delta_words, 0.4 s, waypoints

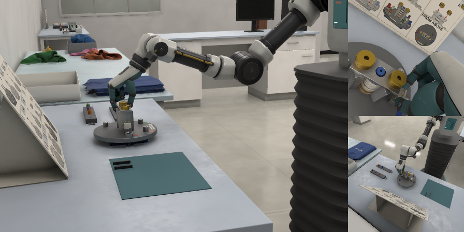R -170 331 1377, 1 100 -5, -97 0 -23, 5, tips 16 33 124, 16 61 125, 7 45 62, -10 42 56, -22 42 51. Base. Camera 407, -1 25 97, 100 2 0

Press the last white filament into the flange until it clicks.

R down 9 cw 1 close 5t502517494i503483494m500500500r500500500l500500500 B500500500
